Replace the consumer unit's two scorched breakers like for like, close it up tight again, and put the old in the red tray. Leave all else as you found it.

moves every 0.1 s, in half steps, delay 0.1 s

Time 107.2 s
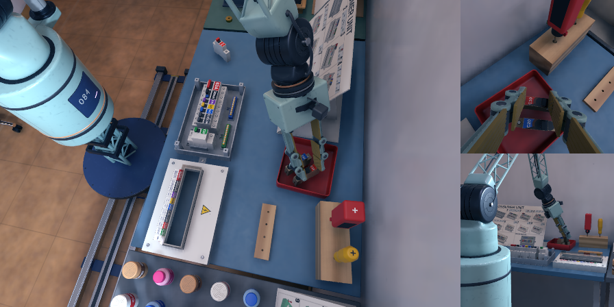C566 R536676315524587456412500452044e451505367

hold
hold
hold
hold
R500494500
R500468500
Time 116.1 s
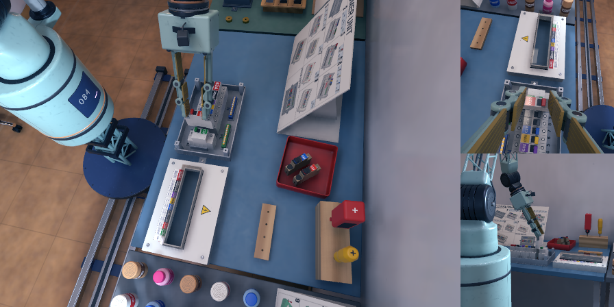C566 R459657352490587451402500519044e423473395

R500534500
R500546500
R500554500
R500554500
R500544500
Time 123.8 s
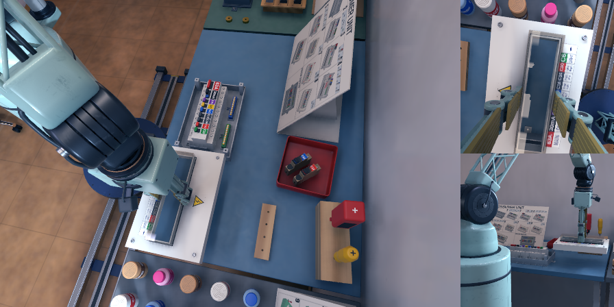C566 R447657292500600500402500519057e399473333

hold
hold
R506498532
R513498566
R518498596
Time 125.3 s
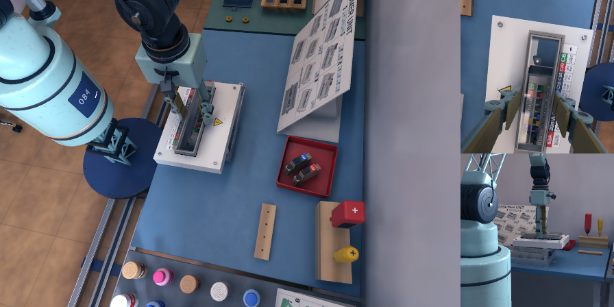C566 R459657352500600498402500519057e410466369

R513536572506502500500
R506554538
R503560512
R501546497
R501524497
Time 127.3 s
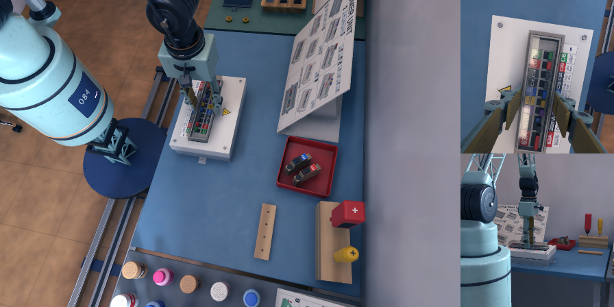C566 R462673367500600500402500519057e426477375

R500496500
R500496500
R500500500
R500500500
R500496500
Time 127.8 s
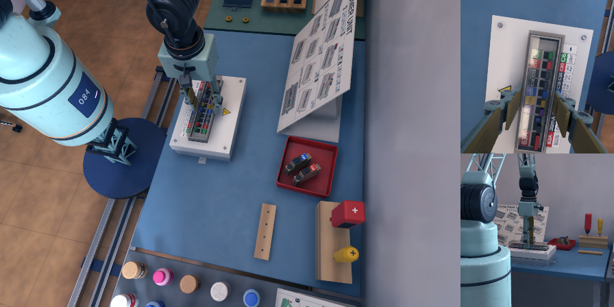C566 R462674367500600500402500519057e426477375

R500496500
R500502500
R500506500
R500504500
hold
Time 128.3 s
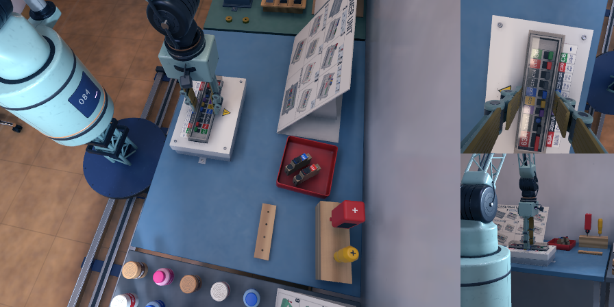C566 R462674367500600500402500519057e426478374

hold
hold
R500502500
R500506500
R500508500
R500506500
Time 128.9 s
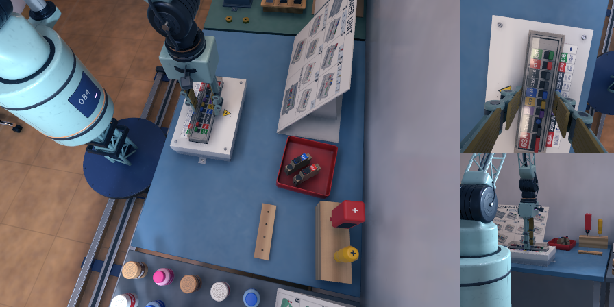C566 R462676367500600500402500519057e428479374

R500504500
R500504500
hold
hold
hold
R500504500500500500513
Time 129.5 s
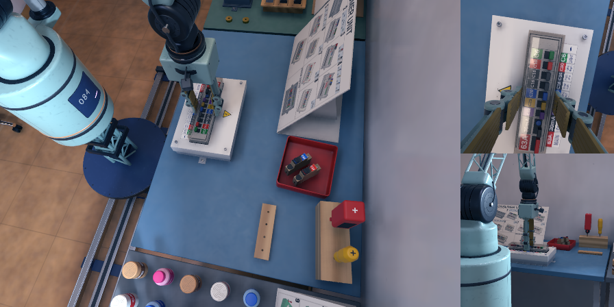C566 R462676367500600500402500519057e428479374

hold
hold
hold
R502484499
R503456497
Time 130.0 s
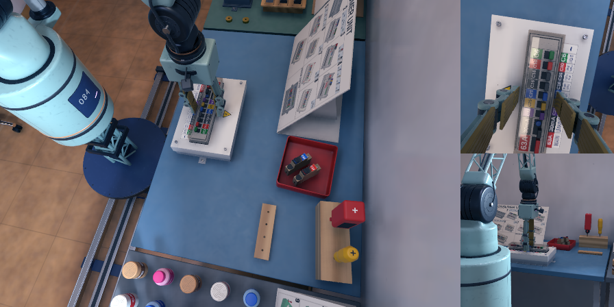C566 R462676367500600500402500519071e428479374

R515434483
R536428465500498500500
R555440444
R566450433
R572460427
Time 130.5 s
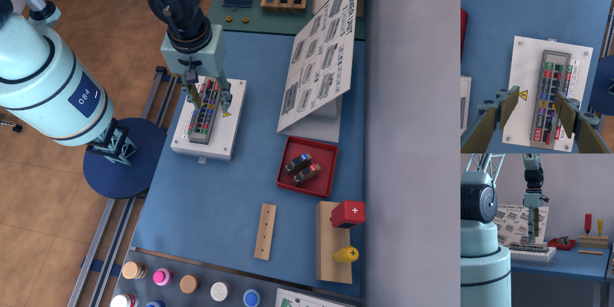C566 R472660357500600501402500518071e418471371

R573464424498498501500
R573462424
R573462424497498499500
R573462424
R573462424
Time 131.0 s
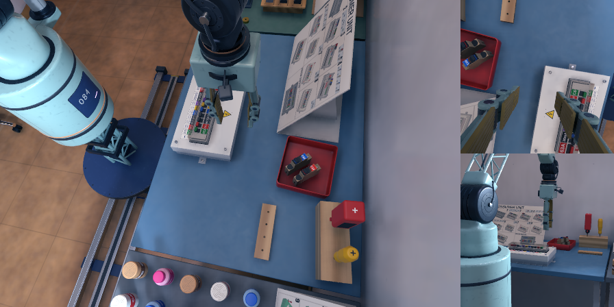C566 R491649338499600501401499516071e420475363

R575462423497498497500
R574462426
R573462424
R575464423499498498500
R575466423
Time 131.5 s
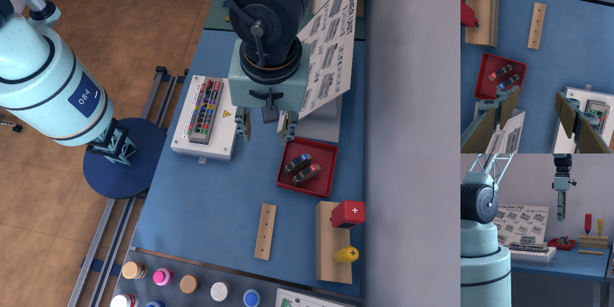C566 R507640320499600501401499515071e423480356

R575466423497498497500
R576468425
R575474423497498497500
R578480420
R578486420499498496500
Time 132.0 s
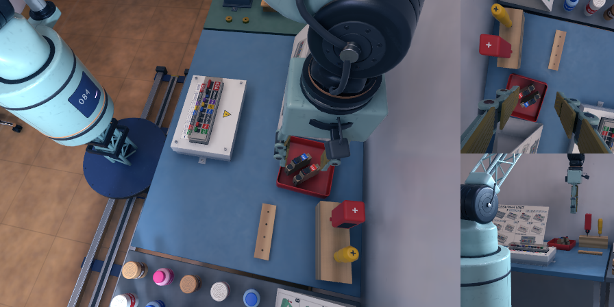C566 R527631301499600501401498513071e432491346

R579492422
R578496420
R569504430497498497500
R554516447
R534524467
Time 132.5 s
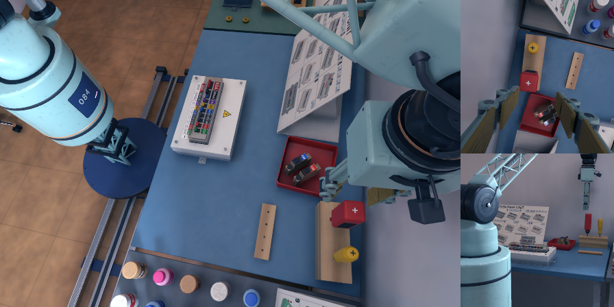C566 R545629282498600501401498511071e444512335

R515522483
R504514494
hold
hold
hold
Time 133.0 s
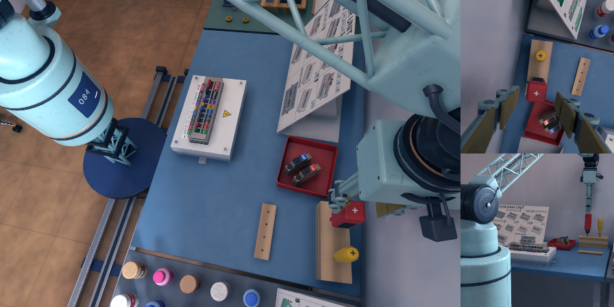C566 R548633278500600500401500511071e448519332

R500530500500500500496
R501562497
R501594497
R501602497
R502606499
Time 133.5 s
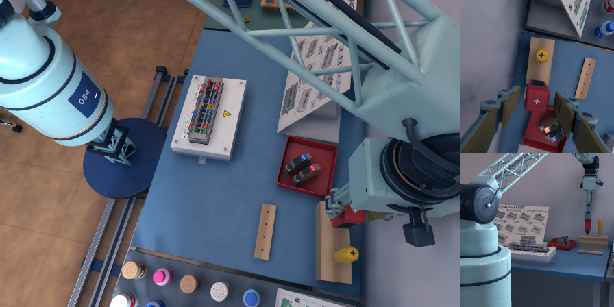C566 R548649278499600500401499511067e451526330

R502604499
R502582499
R500556500
R492528501
R482510503
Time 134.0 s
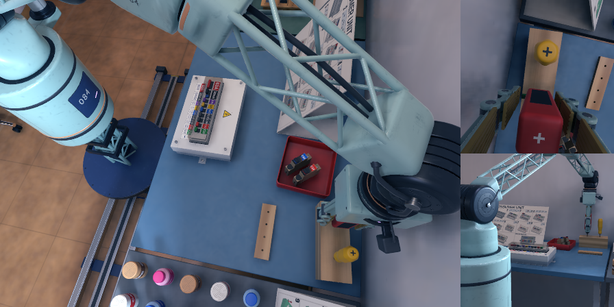C566 R549667278499600500401499511067e454534328

R479500502
R482500503
hold
R500496500
R512486497
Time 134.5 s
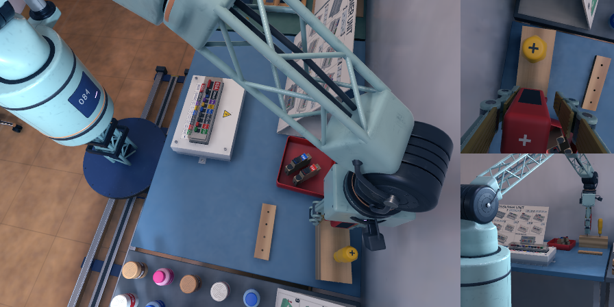C566 R545668279500600500401500511067e452530328

R518474497
R518466497
R512464497
R504476500
hold
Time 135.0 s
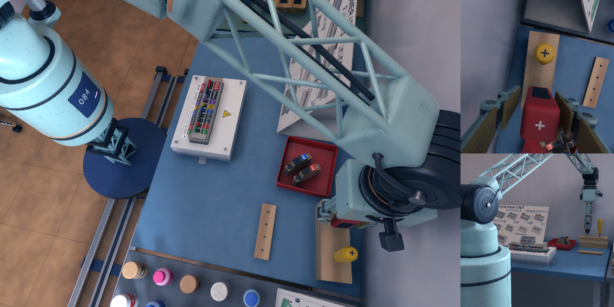C566 R548660278500600500401500511067e453530329

R500500500
hold
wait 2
R500500500500500500466
R500500500
hold
